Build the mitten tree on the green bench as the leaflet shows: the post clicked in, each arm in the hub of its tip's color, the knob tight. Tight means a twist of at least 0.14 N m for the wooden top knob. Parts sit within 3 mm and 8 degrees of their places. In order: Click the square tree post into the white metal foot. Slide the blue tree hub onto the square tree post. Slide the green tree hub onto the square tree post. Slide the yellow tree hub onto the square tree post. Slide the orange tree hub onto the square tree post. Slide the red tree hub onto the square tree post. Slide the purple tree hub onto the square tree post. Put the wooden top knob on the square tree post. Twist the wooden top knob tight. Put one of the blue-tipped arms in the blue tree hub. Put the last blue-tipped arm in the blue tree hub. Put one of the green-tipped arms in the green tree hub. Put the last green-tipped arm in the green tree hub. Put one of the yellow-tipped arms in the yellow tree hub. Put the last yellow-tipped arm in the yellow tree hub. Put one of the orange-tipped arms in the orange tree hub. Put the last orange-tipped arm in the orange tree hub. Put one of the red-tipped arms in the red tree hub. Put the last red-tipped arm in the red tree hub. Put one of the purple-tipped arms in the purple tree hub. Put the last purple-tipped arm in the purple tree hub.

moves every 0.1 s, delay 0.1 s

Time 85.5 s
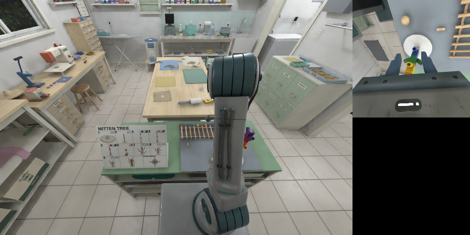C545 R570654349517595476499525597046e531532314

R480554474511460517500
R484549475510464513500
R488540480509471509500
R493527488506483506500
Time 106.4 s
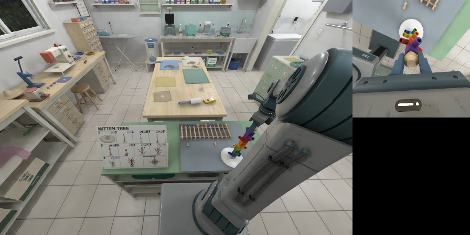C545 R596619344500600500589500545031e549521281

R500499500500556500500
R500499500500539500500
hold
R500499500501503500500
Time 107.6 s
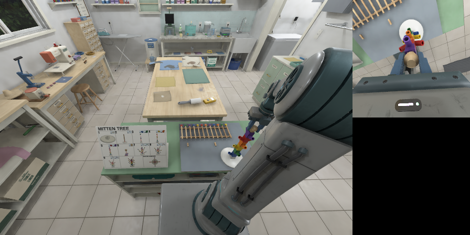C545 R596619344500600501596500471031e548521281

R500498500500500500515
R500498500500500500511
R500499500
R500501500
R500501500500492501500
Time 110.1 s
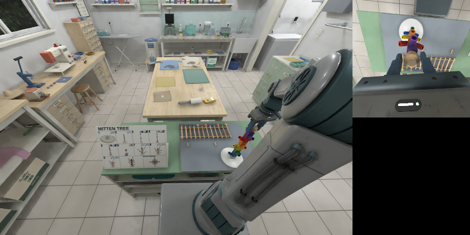C545 R596619344499600500404499471042e551521280

R501500500501443500500
R500500500501443499500
R500500500500443499500
R500499500500443500500
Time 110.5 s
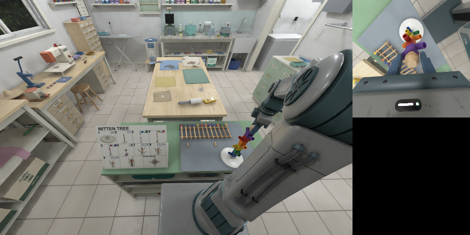C545 R596619344499600501458500409042e551521279

R500500500500443500500
R500500500500452500481
R500500500500473500500
hold
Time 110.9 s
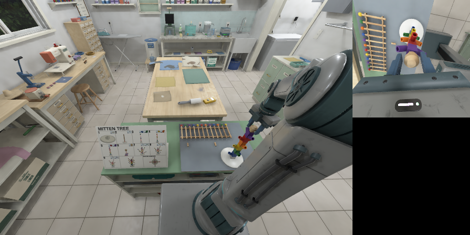C545 R596619344499600500535500406031e552521279

hold
R500500500500509500500
R500500500500530500500
R500500500500549500500
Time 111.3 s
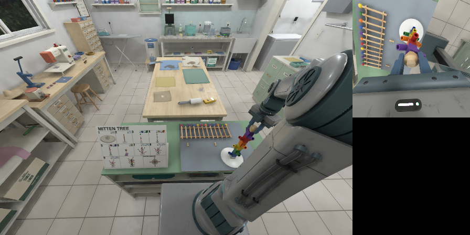C545 R596619344499600500532500405031e551521279

R500500501500556500500
R500500501500557500500
R500500501500557500500
R500500501500557500500
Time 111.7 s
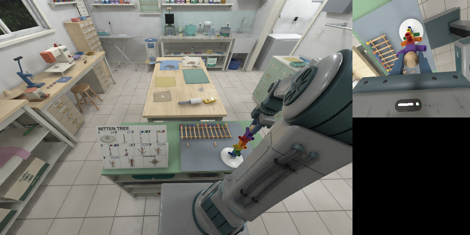C545 R596619344499600500463500407031e551521280

R500500501500557500500
R500500501500557500500
R500500501500557500500
R500500501500557501500
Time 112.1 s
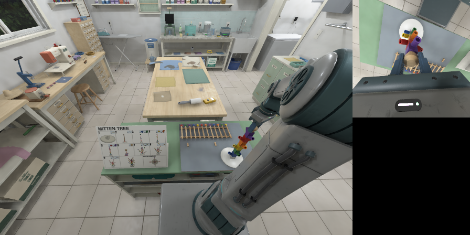C545 R596619344500600500403500475031e550521280

R500500501500557501500
R500500501500557501500
R500499501500557500500e502500499
R500499501500558500500
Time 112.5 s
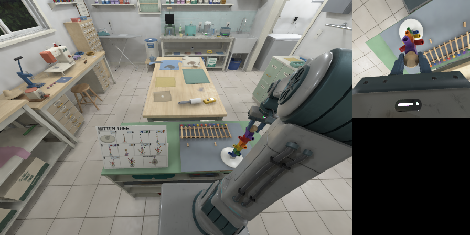C545 R596619344500600500411500546031e550521280

R501499501500558501500
R501499501500557500500
R501499501500557500500
R500499500501557500500
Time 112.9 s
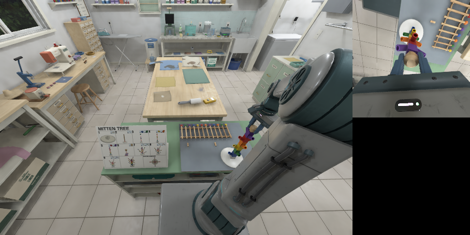C545 R596619344499600500475500597031e550521280

R501499500500557500500
R501499501500557500500
R501499501500557500500
R500499500500557500500
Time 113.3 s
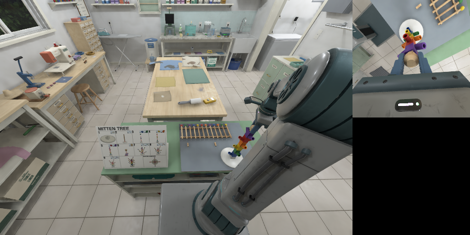C545 R596619344499600500556500583031e549521281

R500499500500557500500
R500499500500557500500
R500499500500557500500
R500499500500549500500
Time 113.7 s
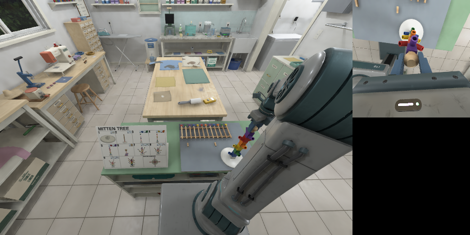C545 R596619344500600500600500504031e549521281

R500499500500527500500
hold
R500499500500501500500
hold
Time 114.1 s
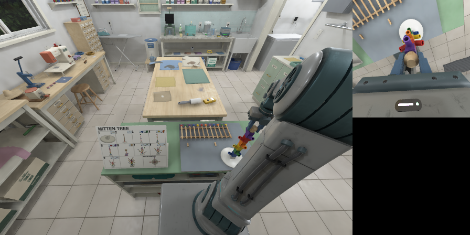C545 R596619344500600500596500470031e548521281

hold
R500499500500500500514
R500499500500500500511
hold
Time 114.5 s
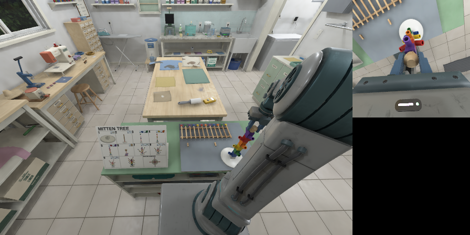C545 R596619344500600500595500470045e548521281

R500501500
R500501500500492500500
R500500500500472500500
R500500500500454500500
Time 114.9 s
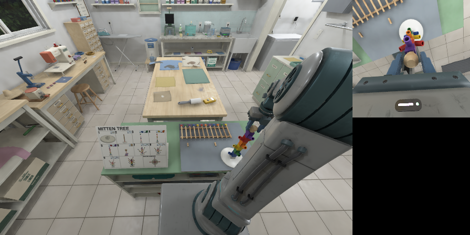C545 R596619344500600500598500479042e548521281

R500500500500447500500
R500500500500446500500
R500500500500446500500
R500500500500446500500
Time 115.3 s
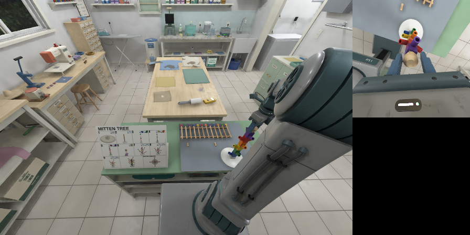C545 R596619344500600500579500561042e549521281

R500500500500447500500
R500500500500447500500
R500500500500446500500
R500500500500446500500e504501497
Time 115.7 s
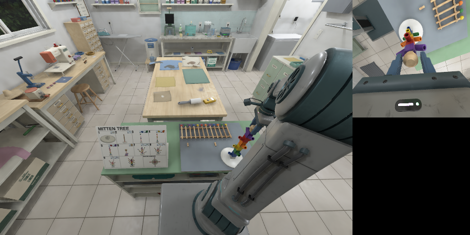C545 R596619344500600501522499597042e549521281

R500500500500446500500
R501500499500446500500
R500500500500446500500
R500500500500447500500
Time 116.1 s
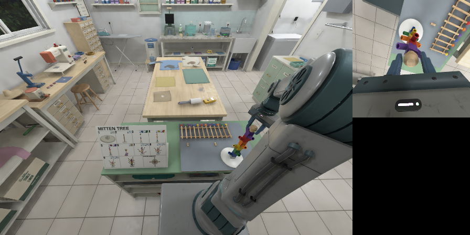C545 R596619344500600501446499584042e550521280

R500500500500447500500
R500500500500446500500
R500500500500446500500
R500500500500446499500
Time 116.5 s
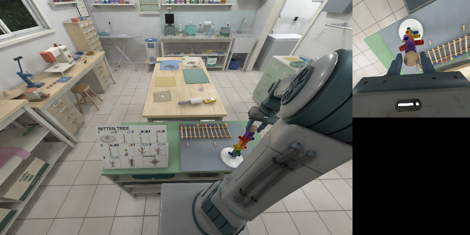C545 R596619344499600500402499521042e551521280

R500500500500446499500
R500499500500447500500
R500500500500447500500
R500500500500446500500
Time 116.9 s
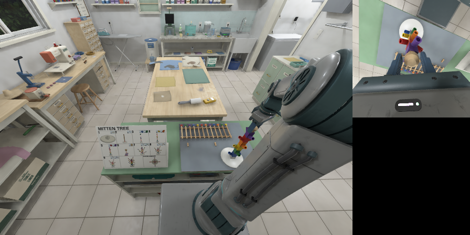C545 R596619344500600500422500438042e551521280

R500500500500446500500
R500500500500455500460
R500500500501475500460
R500500500501492500460
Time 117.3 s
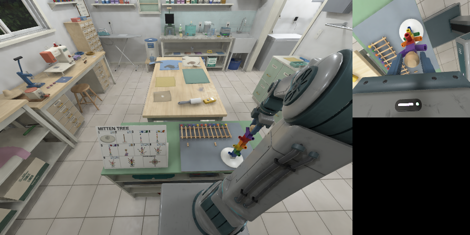C545 R596619344499600500470500405031e551521280

R500499501500499500500
R500499501500508500500
R500499500500528500500
R500499500500545500500
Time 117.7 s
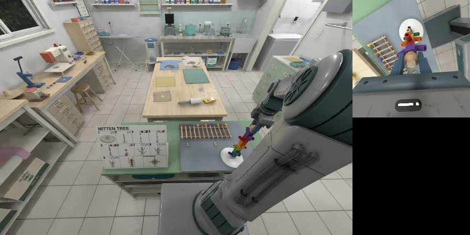C545 R596619344499600500457500410031e551521280

R500499501500552500500
R500499501500553500500
R500499501500553500500
R500499501500553500500
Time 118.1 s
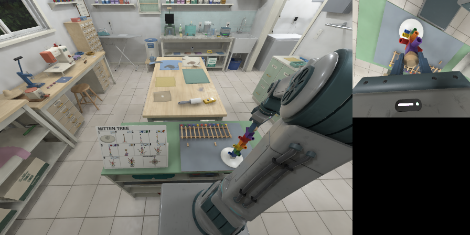C545 R596619344500600500406500466031e550521280

R500499500500552500500
R500499500500552501500
R501499501500553501500
R500499501500553500500
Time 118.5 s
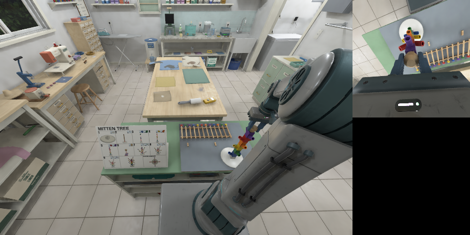C545 R596619344500600500405500532031e550521280

R500499500500553500500
R500499500500553500500
R501499501500553501500e503500499
R500499501500552501500
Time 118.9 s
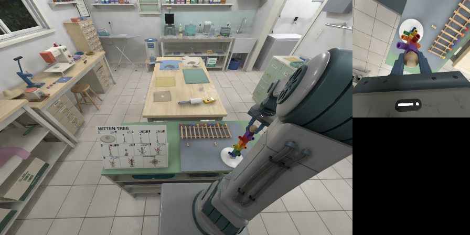C545 R596619344500600500455500589031e549521281

R501499500500552500500
R500499500500553500500
R500499500500553500500
R500499501500545500500
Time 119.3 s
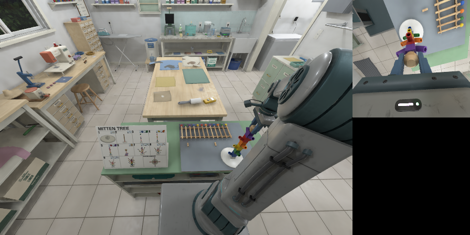C545 R596619344499600500530500595031e550521280

R501499500500525500500
hold
hold
R500499500500508500500
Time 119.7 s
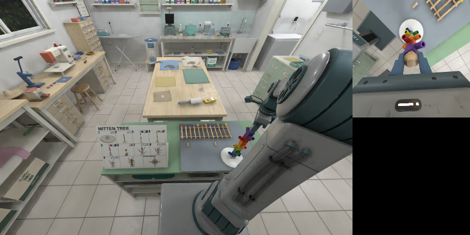C545 R596619344499600500558500582031e550521281

R500499501500516500500
R500499501500519500500
R500499500500519500500
R500499500500519500500
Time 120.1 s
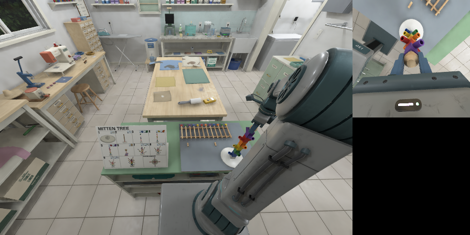C545 R596619344500600500577500564031e549521281

R500499500500519500500
R500499500500519500500
R500499500500519500500
R501499500500520500500
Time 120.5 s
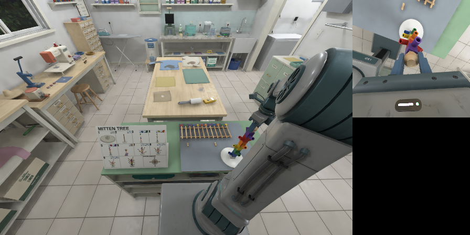C545 R596619344500600500590500544031e549521281

R500499500500519500500
R500499500500515500500
R500499500500510500500
R500499500500507500500
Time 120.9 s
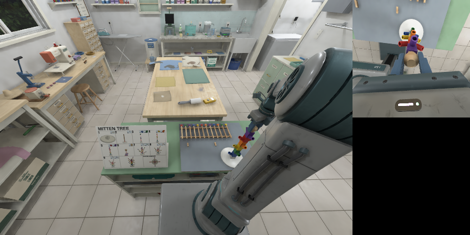C545 R596619344500600500598500521031e549521281

R500500500500498500500
hold
hold
hold
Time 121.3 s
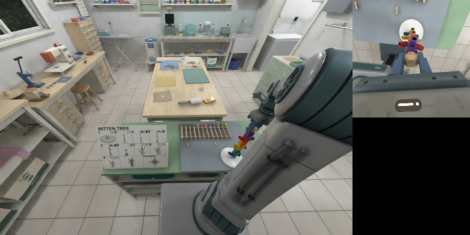C545 R596619344500600500598500522031e549521281

hold
R500500500500499500515
hold
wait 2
R500497500
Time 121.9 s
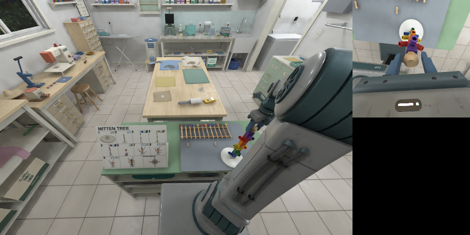C545 R596619344500600500597500523046e549521281

R500491500
R500484499
R500479499
R499477502500498501477
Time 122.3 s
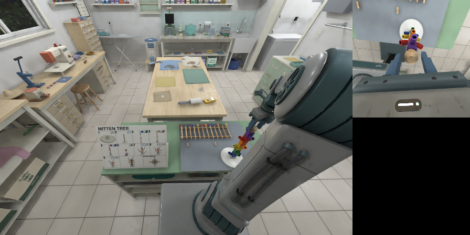C545 R596615344500600500597500523046e548521280

R496480506500492502500
R493488512501483503500
R490499519502473506500
R488509524502465508500
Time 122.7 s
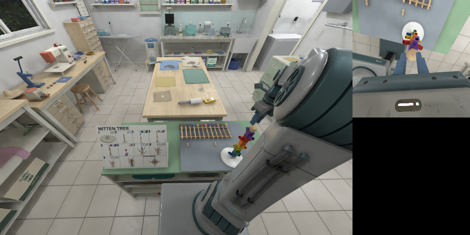C545 R593608349494600501589504545023e548521281

R487518528503460508500
R485524529504458508500
R486528529505457508500
R488533528504457508500
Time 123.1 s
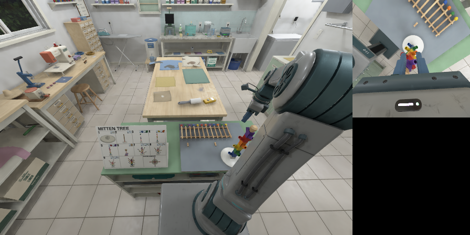C545 R587617361482598499547509588023e556525292

R489538528503457508500e530520534
R490542528502456507500
R492546527501456507500
R493550526500456506500
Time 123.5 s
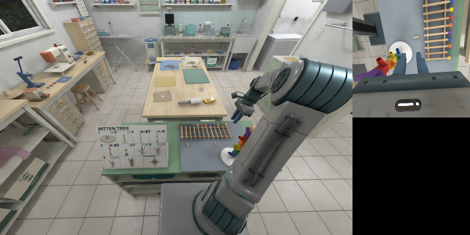C545 R583632371476596490491508599023e566532304

R494552526499457505500
R495552526499457504500
R496552526499456504500
R497552526498456504500
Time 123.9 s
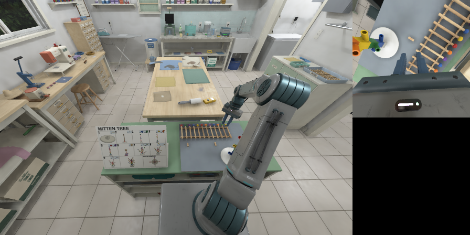C545 R581654382480594473433507574023e575549323

R498552526497457504500
R498550525497459504500e500553536
R498545522496463504500
R499537517496471503500
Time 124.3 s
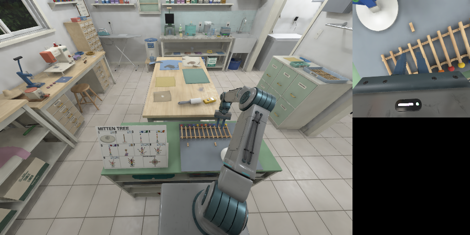C545 R580676392494592461402502521023e577571340

R499526511498482502500
R500515506499491501500
R501505502500497500500
R500501500
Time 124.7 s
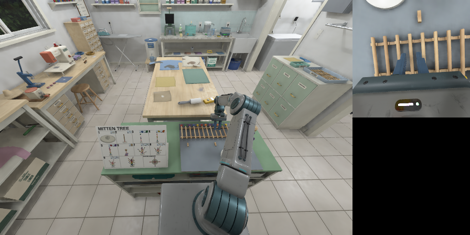C545 R579686397501590457400500497023e574585348

hold
hold
R500506501
R499513501
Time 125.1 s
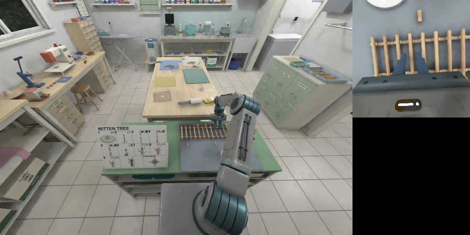C545 R579686397501591458400500497023e574585348

R499519500
R499520500
R500515500
R500509500500500500477
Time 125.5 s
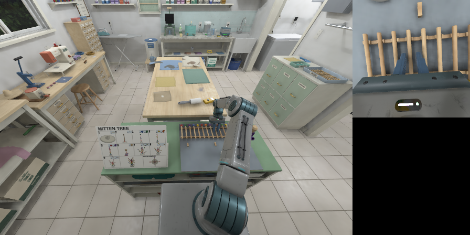C545 R579694397501590457400500497023e574590350

hold
hold
hold
R499499499
R499493499
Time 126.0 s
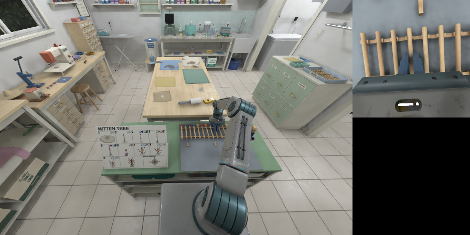C545 R579695397502591457400500497009e574591350

R499485500
R501479500501500500500
R505477497502501501500
R518475492506504503500
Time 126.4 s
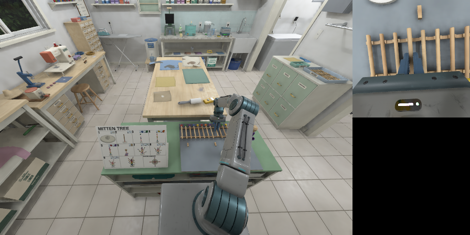C545 R579688397501591458400500497009e574587349

R531476486511507505500
R543480480516511508500e544465455
R550485477520513510500
R553491475523516511500
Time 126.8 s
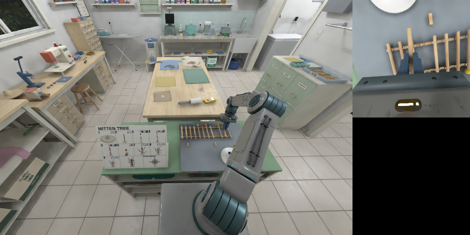C545 R593679390489597476401491508009e585573336

R552495473524518512500
R549498468526522512500
R545499464528525511500
R534496459527527509500
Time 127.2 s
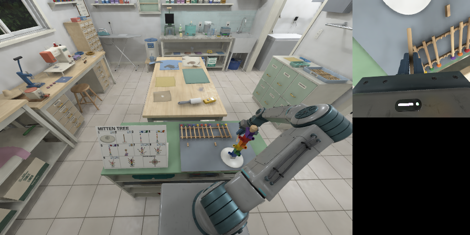C545 R617677376472593524412465531009e611565299

R523494456525529507500
R512491454523529505500
R505488451522529503500
R498488452519527502500
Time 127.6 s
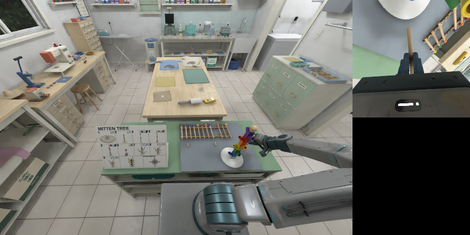C545 R624673357485576563432445550009e619567259

R492489457517523502500
R490494469513516502500
R491499482508509501500
R493503494504504500500
